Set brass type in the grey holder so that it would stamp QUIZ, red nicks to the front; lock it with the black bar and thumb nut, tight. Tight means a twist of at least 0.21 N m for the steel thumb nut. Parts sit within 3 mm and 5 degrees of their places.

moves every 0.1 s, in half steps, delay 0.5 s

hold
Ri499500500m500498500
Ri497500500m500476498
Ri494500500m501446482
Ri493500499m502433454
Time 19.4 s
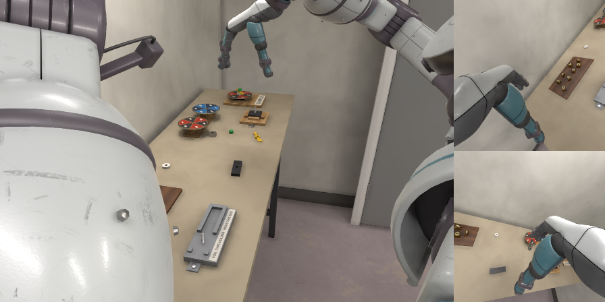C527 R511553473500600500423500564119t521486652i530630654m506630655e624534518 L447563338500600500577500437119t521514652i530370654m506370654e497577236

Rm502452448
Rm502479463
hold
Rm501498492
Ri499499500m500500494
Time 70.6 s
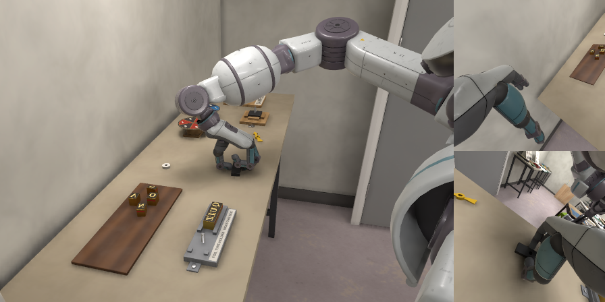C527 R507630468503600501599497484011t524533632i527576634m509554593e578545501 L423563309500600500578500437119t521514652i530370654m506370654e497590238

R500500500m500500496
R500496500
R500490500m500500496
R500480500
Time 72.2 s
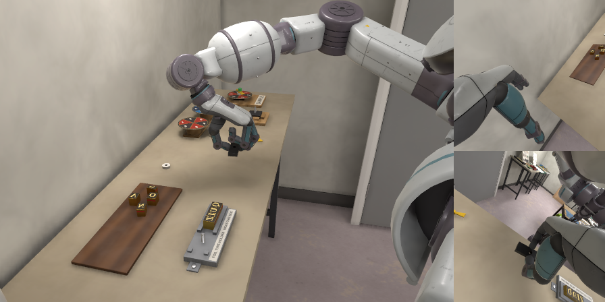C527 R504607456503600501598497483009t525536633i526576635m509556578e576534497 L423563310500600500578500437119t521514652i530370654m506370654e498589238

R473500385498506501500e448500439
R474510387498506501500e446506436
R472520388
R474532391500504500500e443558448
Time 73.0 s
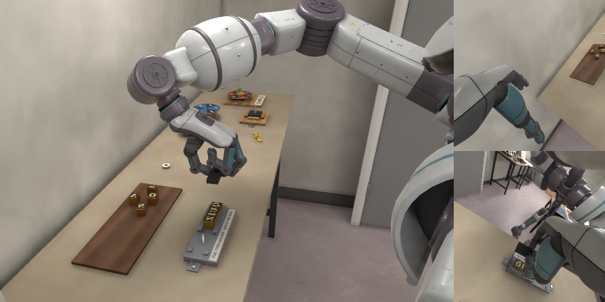C527 R493602411503600501597497476009t525536633i526576635m509556578e555529474 L423563309500600500578500437119t521514652i530370654m506370654e498589238

R497550481e488562495
R500534496e496554505
Re501526506
hold
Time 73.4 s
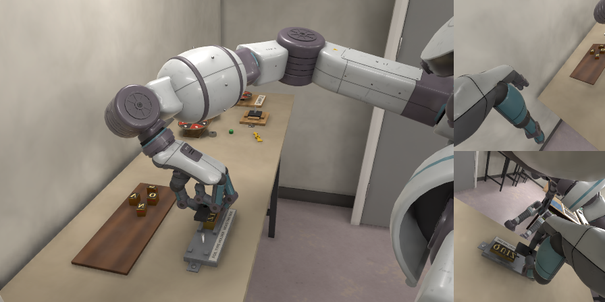C527 R488611391504600501596497474009t524536633i526576635m509556578e544545464 L423563309500600500578500437119t521514652i530370654m506370654e497590238

hold
hold
R502500499
R502502499
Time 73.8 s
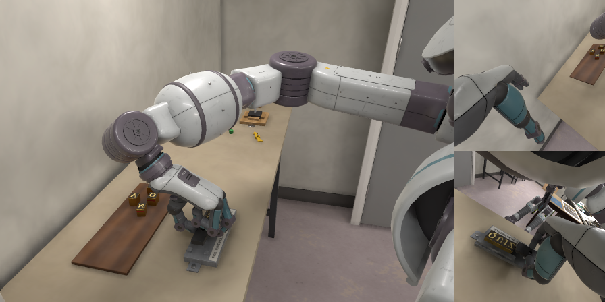C527 R487620387503600501596497473009t524536633i526576635m509556578e540558462 L423563309500600500578500437119t521514652i530370654m506370654e498590238

R502504499
R500506500
R500508500501500502500
R500510500502500504500
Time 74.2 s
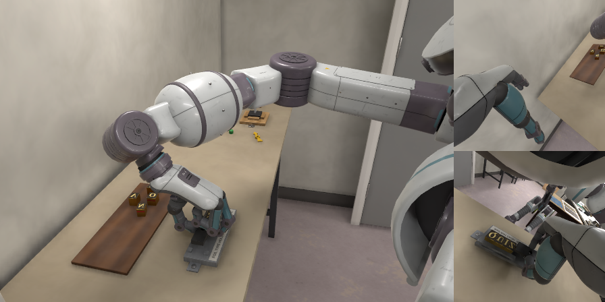C527 R487620387503600501596497473009t524536633i526576635m509556578e540559462 L423563309500600500578500437119t521514652i530370654m506370654e498589238

R500514500505500509500
R502514499505500513500
R500510500
R500506500503500505500
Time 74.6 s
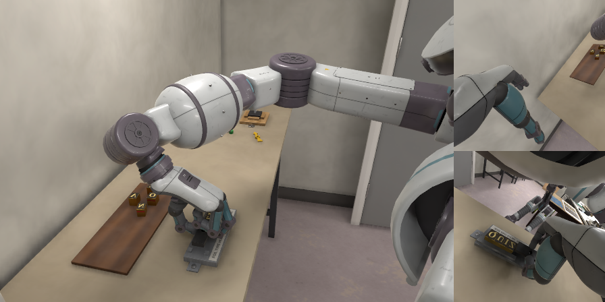C527 R487621387503600501596498473009t524536633i526576635m509556578e540560462 L423563309500600500578500437119t521514652i530370654m506370654e498589238

R500506500501500502500e499494498
R502504499
R502504499500502500500
hold
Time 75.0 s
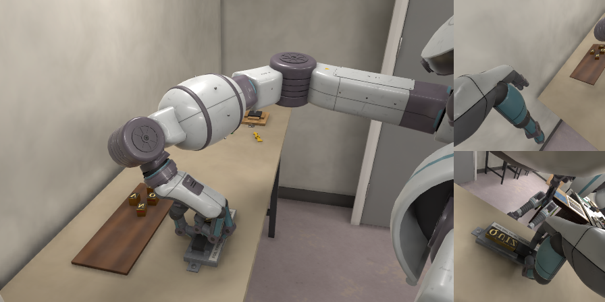C527 R487624387496600504596504473009t524536633i526576635m509556578e541559463 L423563309500600500578500437119t521514652i530370654m506370654e498590238

R504502500499502498500
R506500499499502498500
R504502500497502495500
R504502498496502493500
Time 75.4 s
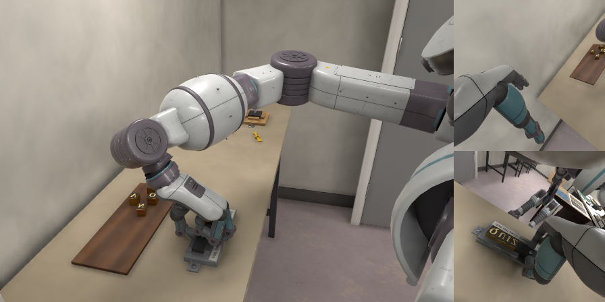C527 R487625387495600504596506473009t524536633i526576635m509556578e541559464 L423563309500600500578500437119t521514652i530370654m506370654e498590238

R502504499495498491500
R502504499495496491500
R502504499498498492500
R502502499
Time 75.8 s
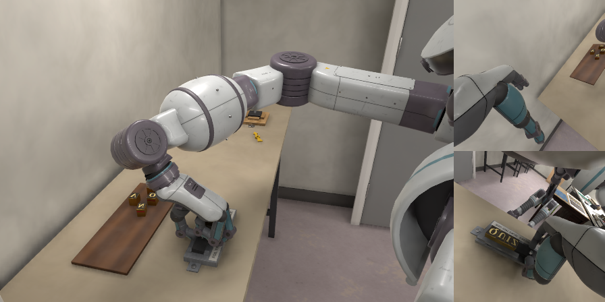C527 R487625387496600504596505472009t524535633i526575635m509556578e541559464 L423563309500600500578500437119t521514652i530370654m506370654e498590238

R502502499500500500500
hold
hold
hold
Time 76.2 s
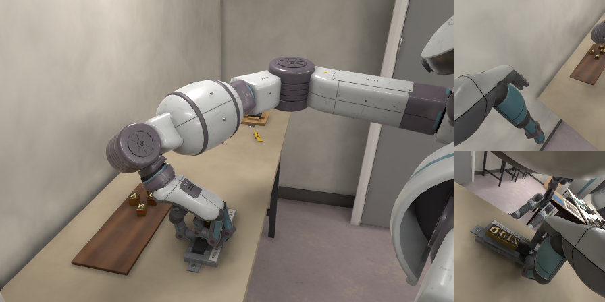C527 R487626387503600501596498473009t525535633i526576635m509556578e540562463 L423563309500600500578500437119t521514652i530370654m506370654e498589238

Rt500506498i501493497
Rt500499500i500499500
Ri500501500
Rt500499500
Rt500499500i500501500
Rt500499500i500502500
Rt500495500i499506500m500500501
Rt500492501i499511499m500499507
Rt499492501i498511499m500498509
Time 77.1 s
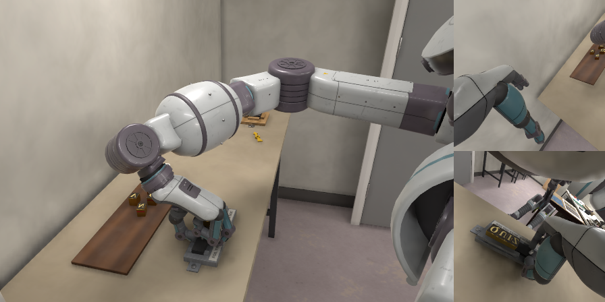C527 R487626387503600501596497472012t525534633i526577635m509556578e540563462 L423563309500600500578500437119t521514652i530370654m506370654e498590238

Rt499494500i499506500m500498509
Ri500500501m500500507
Rm500501505
R500492500t500499500i500498500m500501504
R500478500t500501500e498482496
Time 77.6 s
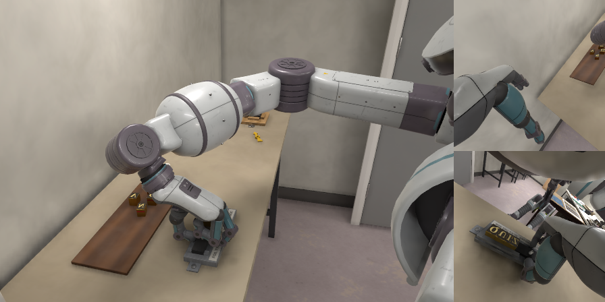C527 R488626387503600501596497473020t525529633i526585635m509555582e540563462 L423563309500600500578500437119t521514652i530370654m506370654e498590238

R500464500t500504500
R500456500
R500464500t500505500
Rt501504499i501495498m500500498
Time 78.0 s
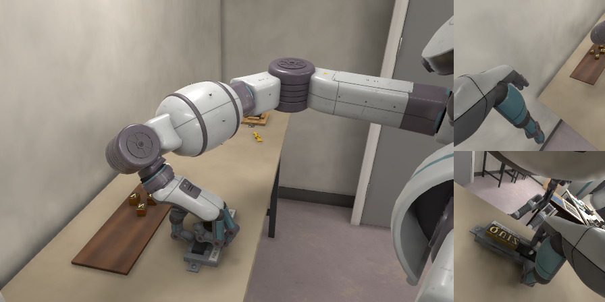C527 R488626387503600501596497472026t524524633i525587635m509554591e540563463 L423563309500600500578500437119t521514652i530370654m506370654e498590238

Rt501500500i500499500m499500500
Rt501500500i500499500m500500501
R500500500t500500501i500502501m500500501
Rt500500502i500503503m500500501
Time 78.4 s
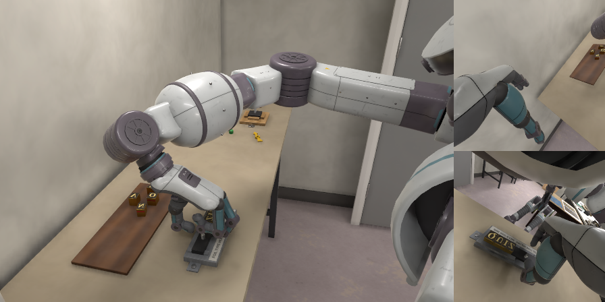C527 R488618387503600501596497472022t524528633i525587635m509554593e541558463 L423563309500600500578500437119t521514652i530370654m506370654e498589238

Rt500493510i500512513m499501514
Rt500478518i501527519m498514538
Rt498467518i506536515m499549556
Rt499469510i506530505m501566546
Rt498477500i507515499m502554521
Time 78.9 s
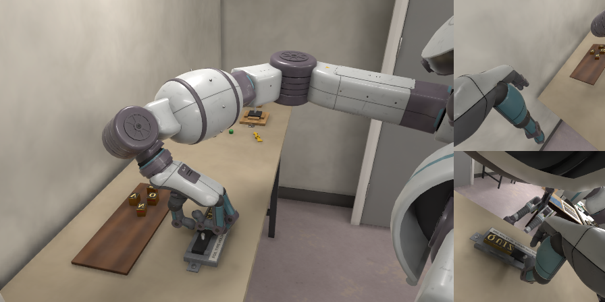C527 R488618387503600501596497472019t525530633i525585635m508554593e541558463 L423563309500600500578500437119t521514652i530370654m506370654e498590238

Rt498489498i504505499m502528503
Rt498494498m501515499
hold
Rt500501501i500498501m501500500
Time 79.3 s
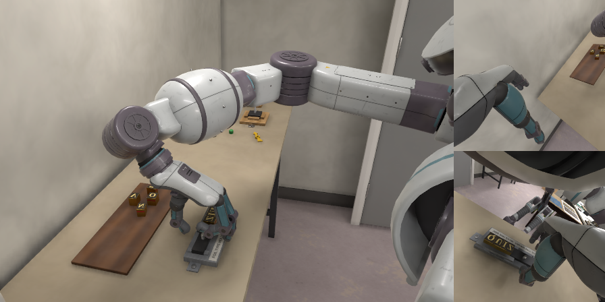C527 R488618387503600501596497472061t524509652i527614655m507569633e541558463 L423563309500600500578500437119t521514652i530370654m506370654e498590238

R500488504t500505502i500494501m500492500
R500472513500504500500t500508501i500491501m500489500e507480510
R499456537500510500500t500510501i500490500m500489500e515472524
R499452562500518500500t500510500m500489500e531470547
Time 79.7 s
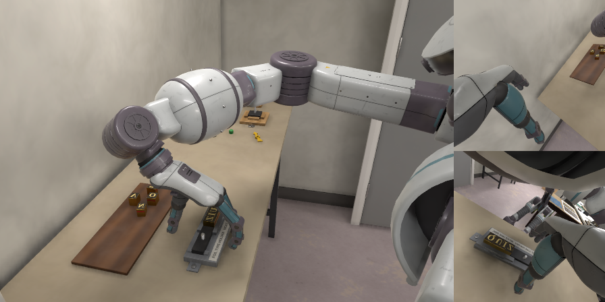C527 R488618387503600501596497472119t522487652i534630654m509625655e541558463 L423563309500600500578500437119t521514652i530370654m506370654e498590238

R498456587501524502500t500510500i500494499m500489500e543476563
R499462600501528502500t500511500i500493500m500489500e548482570
R500472606502530499500t500511500i500491500m500489500e553490571
R498478607502532499500t500511500i500490500m500489500e553490567
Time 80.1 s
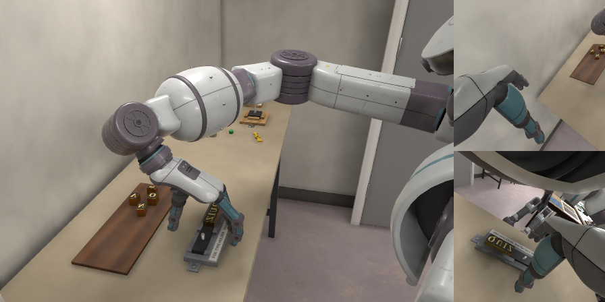C527 R488615388503600501596497472110t521491653i533622656m509621654e541557463 L423563309500600500578500437119t521514652i530370654m506370654e498589238

R498482607502532499500t500510500i500490500m500489500e553492562
R498484607501532502500t500510500i500490500m500489500e554492560
R498488607501530502500t500510500i500490500m500495500e554494555
R499492609501530502500t500509500i500489500m500495500e552498552
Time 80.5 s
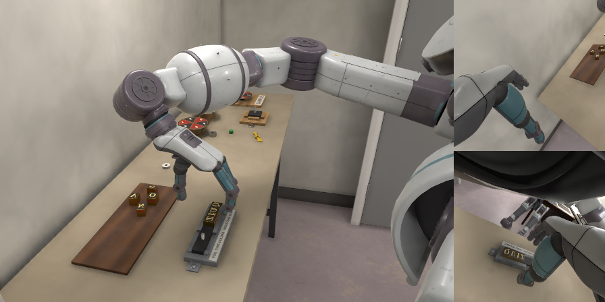C527 R487606404502600501590498457085t521504653i533613655m509607654e549551475 L423563309500600500577500437119t521514652i530370654m506370654e498590238

R498494607500532500500t500509500i500494500m500496500e549500546
R496492608503532501500t500503500i500494500e549498542
R497494610503532501500t500503500e545500537
R499500609501530502500t500502499i500496499m500498499e546504537
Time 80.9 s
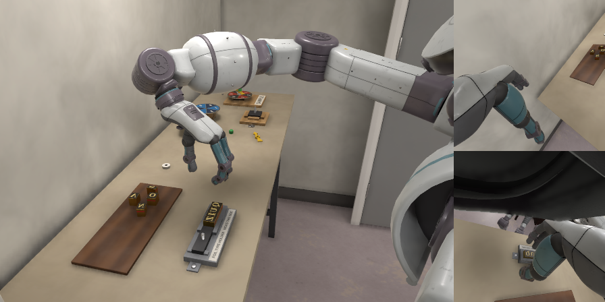C527 R487602429502600501576499436056t521518653i533599655m509592655e563549491 L423563309500600500578500437119t521514652i530370654m506370654e498590238

R498500607501532502500t501508499i500495499m500496499e542500532
R498500607501532502500t500501500i500499500m500499500e540500529
R499502609501532502500i500501500m500501500e536504526
R499504609501530502500m500502501e530510523
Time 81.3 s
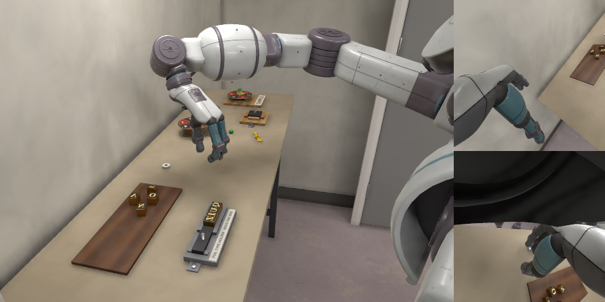C527 R487600448502600501562499422041t521527653i533590655m509588655e571549497 L423563309500600500578500437119t521514652i530370654m506370654e498589238

R496506608503530501500e525506516
R496510608503532501500e524506515
R496510608501532502500e518510513
R499512609501532502500e515508510
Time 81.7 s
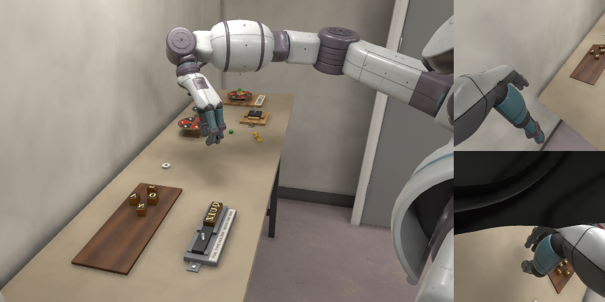C527 R487600470501600501543500410032t522532653i533585654m509585654e580550504 L423563309500600500578500437119t521514652i530370654m506370654e498590238

R498516607501530502500
R497520606504530503500
R498526594503528501500
R497530581503524501500
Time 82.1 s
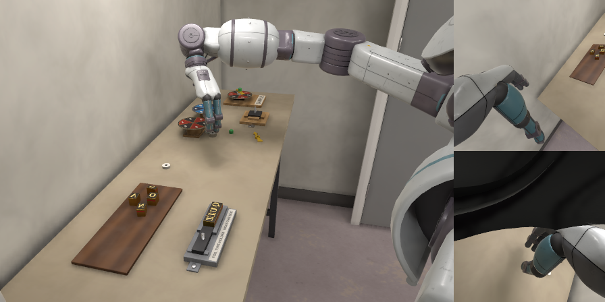C527 R487601493501600501522501403037t522529653i533587654m509587655e585552508 L423563309500600500577500437119t521514652i530370654m506370654e498590238

R496532556501516502500e495510496
R496532531503508501500e498510496
R499522512503504501500e499508503
R499512503
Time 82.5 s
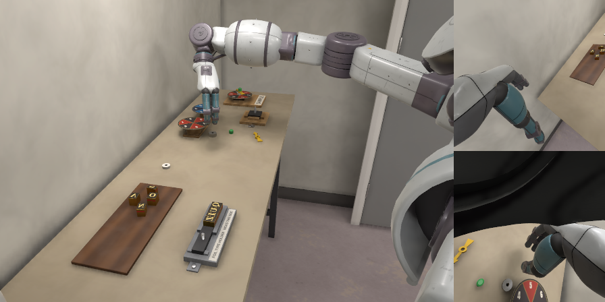C527 R487604515500600501500501400037t522529653i533587654m509587655e587555509 L423563309500600500578500437119t521514652i530370654m506370654e498590238

hold
hold
R499502498
R499508498
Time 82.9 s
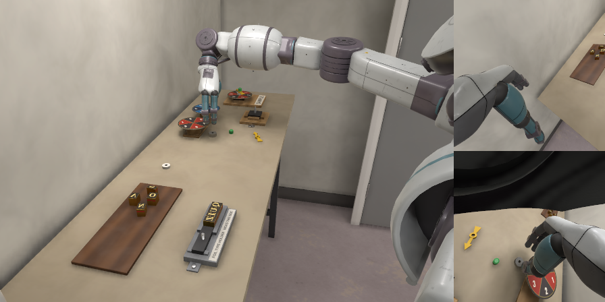C527 R487611528500600501488501401037t522529653i533587654m509587655e585558509 L423563310500600500578500437119t521514652i530370654m506370654e498589238

R502516499
R502524499499500498500
R502532499
R502536499
R500534500
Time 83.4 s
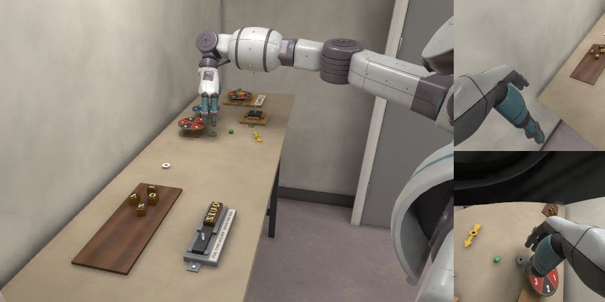C527 R487612528500600502487502401037t522529653i533587654m509587655e586559509 L423563309500600500578500437119t521514652i530370654m506370654e498590238

R500530500
R500524500
R500516500e500500500
R500510500
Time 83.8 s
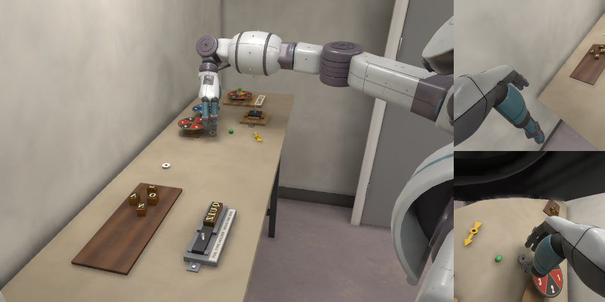C527 R487617528500600501487501401037t522529653i533587654m509587655e586561509 L423563309500600500578500437119t521514652i530370654m506370654e498589238

R500506500
R500504500
hold
hold
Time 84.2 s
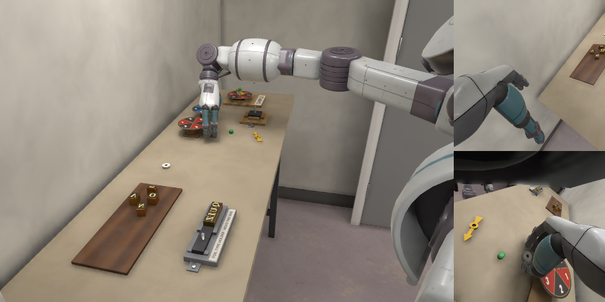C527 R487623528500600501487501401037t522529653i533587654m509587655e586565510 L423563309500600500578500437119t521514652i530370654m506370654e498590238

Rt500502500m500498500
Rt500506500i500496500m500495500
Rm500495500
Ri500496500m500494500
Rt500506500i500496501m500494500
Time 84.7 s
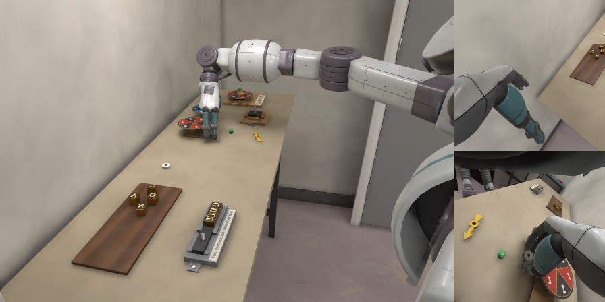C527 R487624528500600502487502401037t521529653i533587654m509587655e586564510 L423563309500600500578500437119t521514652i530370654m506370654e498590238

Ri500496501m500494500
Rt500506500i500495500m500494500
R500504500t500506500i500493500m500494500
Rt500501499i500493499m500500499
Ri500494499
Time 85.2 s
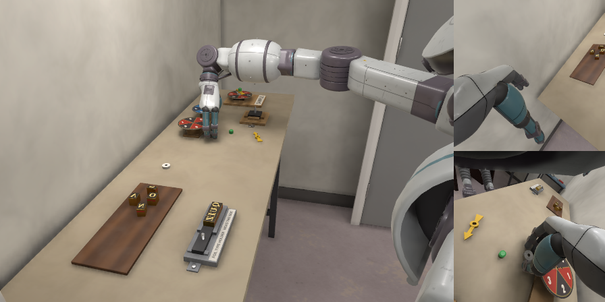C527 R487624528500600502487502401030t521532654i533583654m509581655e586564510 L423563309500600500577500437119t521514652i530370654m506370654e498590238

Rt500507498i500498499m500496498
Rt501513497i499497498m500493498
Rt501518496i499494498m500491498
Rt502518496
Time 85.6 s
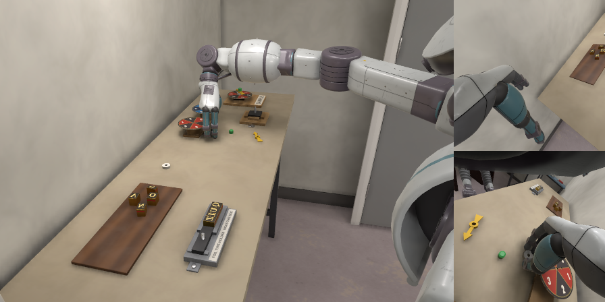C527 R487624528500600501487502401020t521536654i533578655m509575655e586564509 L423563309500600500578500437119t521514652i530370654m506370654e498590238

Rm499492497
R500502500i499493498
R500498500
R502484499
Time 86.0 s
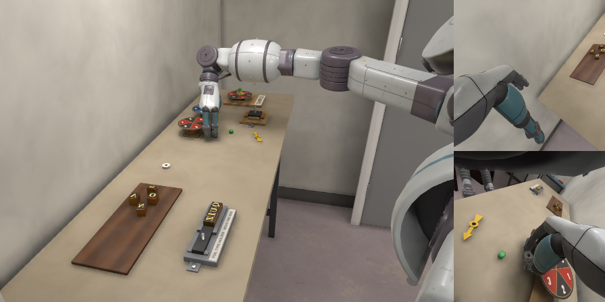C527 R487624528500600501487501401018t521537653i534575654m509574654e586564510 L423563309500600500578500437119t521514652i530370654m506370654e498590238

R504468500
R508446498
R510432493499496498500
R506430468499484498500e499458494
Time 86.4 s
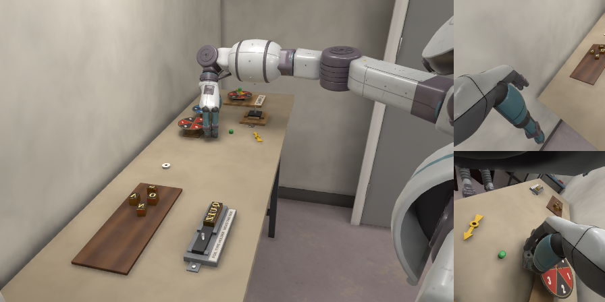C527 R487624528500600501487501401016t522538654i534575655m509574655e586564510 L423563309500600500578500437119t521514652i530370654m506370654e498589238

R500440436500470500500e494460492
R499454412500458500500
R501468402499452498500
R500480401499450498500
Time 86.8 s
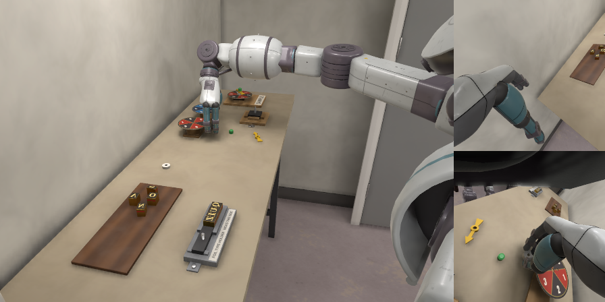C527 R488618528500600501487501401016t522538654i534575655m509574655e587562510 L423563310500600500578500437119t521514652i530370654m506370654e498589238

R500484401499450498500e476484481
R501486400499450498500e475480479
R501488395499450498500t500515496
R499492396499450498500
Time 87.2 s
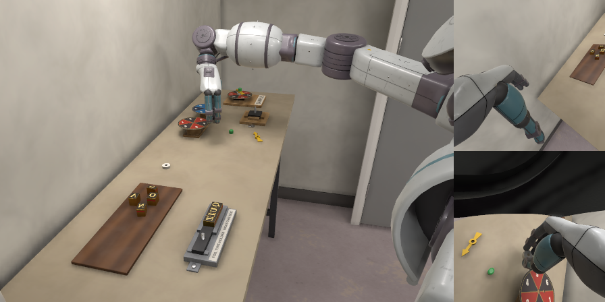C527 R488606517500600502505502400016t522538654i534575655m509574655e587555509 L423563309500600500578500437119t521514652i530370654m506370654e498589238

R499496399499450498500e463496472
R499496399499450498500e463482468
R500496398499448498500e462464461
R500494398500450500500e461456457
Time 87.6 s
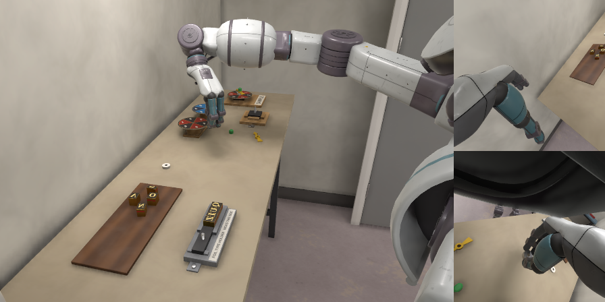C527 R488602497500600502539502408016t522538654i534575655m509574655e582551506 L423563310500600500577500437119t521514652i530370654m506370654e497589238

R502498397500450500500e462454454
R500500398499450498500e460458449
R499500399499450498500e455476449
R499502399499450498500e456490451
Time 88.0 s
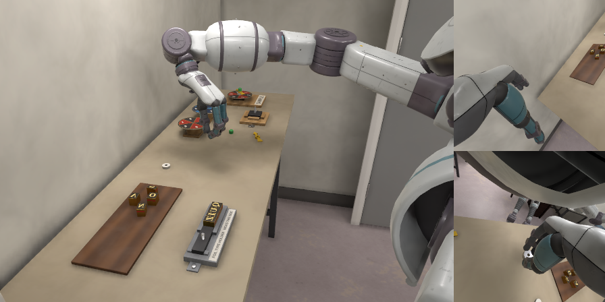C527 R488601476500600502569501428016t522538654i534575655m509574655e575550501 L423563310500600500577500437119t521514652i530370654m506370654e497590238

R500504398500450500500e457476444
R502506397500450500500e460464437
R500504398500450500500e458468434
R500506398499450498500e460484437
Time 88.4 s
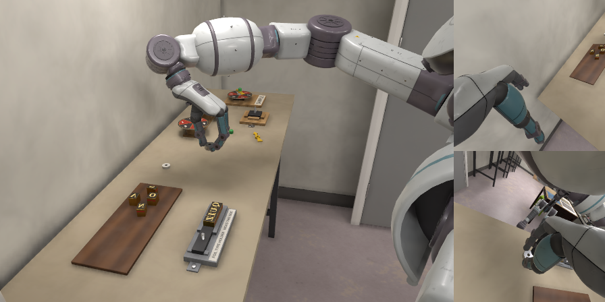C527 R488600452500600502592501461016t522538654i534575655m509574655e564539489 L423563309500600500578500437119t521514652i530370654m506370654e498589238

R500508401499450498500e458496438
R501514400500450500500
R501516400500450500500e459506436
R501520400498452501500e462500432
